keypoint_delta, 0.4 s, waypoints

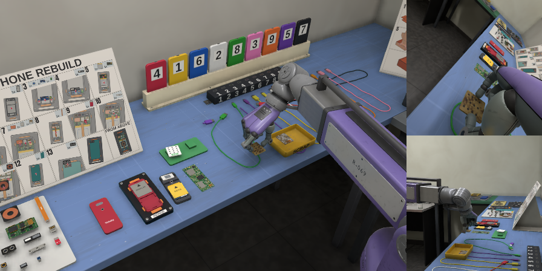R 180 796 920, -2 100 -1, -83 -3 -56, 12, tips 17 24 105, 17 70 105, 7 32 70, -7 29 64, -17 31 57. Base. Camera 851, 2 63 78, 100 -3 0

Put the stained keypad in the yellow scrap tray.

R604506563495500495515501509t500506498i501493497m500500500r500500499l500500500 B500500500
